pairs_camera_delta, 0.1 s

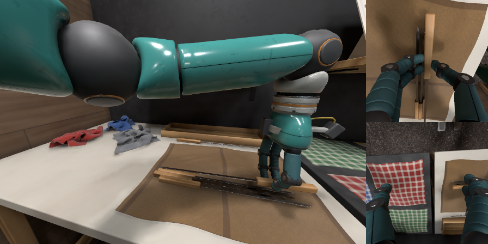R 349 20 87, 1 96 29, -97 -6 23, 126, tips 0 -75 146, 12 74 147, -12 74 147. L 194 122 261, 0 96 29, -21 28 -94, 9, tips 0 14 145, 12 -12 146, -12 -11 146. Base. Head 13 17. Camera 248, 0 -96 -29

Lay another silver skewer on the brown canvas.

R: position x=+0 y=+0 z=+0 | L: position x=+4 y=+8 z=+2 rotation rx=+0.4 ry=+0.1 rz=-0.3 grip=-9 thumb thumb_x=+0 thumb_y=-14 thumb_z=-6 index index_x=+0 index_y=+11 index_z=-5 middle middle_x=+0 middle_y=+13 middle_z=-6 | base forward=+0 left=+0 turn_left=+0.0
